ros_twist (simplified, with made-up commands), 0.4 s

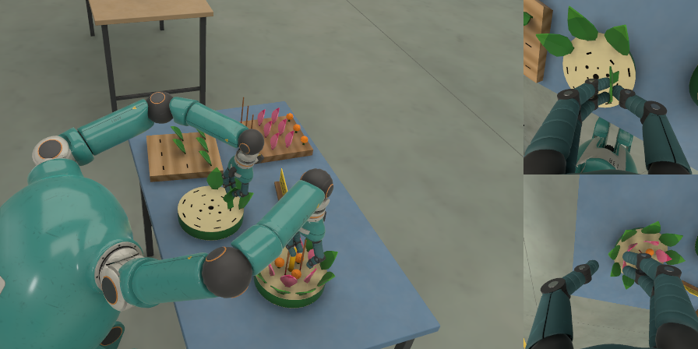R 458 -401 1027, 0 -1 -100, 0 100 -1, 34, tips 0 -26 146, 12 25 147, -12 25 147. L 527 -13 915, -2 26 -96, 5 -96 -26, 0, tips 0 9 145, 12 -7 147, -12 -8 146. Base. Camera -216 -983 2024, 50 57 -65, 79 -61 8

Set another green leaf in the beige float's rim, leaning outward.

right_twist: {linear: {x: 0.000, y: 0.000, z: 0.000}, angular: {x: 0.00, y: 0.00, z: 0.00}}
right_gripper: {position: 0.033}
right_thumb: {thumb_x: 0.000, thumb_y: 0.000, thumb_z: 0.000}
right_index: {index_x: 0.000, index_y: 0.000, index_z: 0.000}
right_middle: {middle_x: 0.000, middle_y: 0.000, middle_z: 0.000}
left_twist: {linear: {x: 0.001, y: -0.053, z: -0.052}, angular: {x: 0.18, y: -0.01, z: 0.57}}
left_gripper: {position: 0.000}
left_thumb: {thumb_x: 0.000, thumb_y: 0.000, thumb_z: 0.000}
left_index: {index_x: 0.000, index_y: 0.000, index_z: 0.000}
left_middle: {middle_x: 0.000, middle_y: 0.000, middle_z: 0.000}
cmd_vel: {linear: {x: 0.000, y: 0.000}, angular: {z: 0.000}}
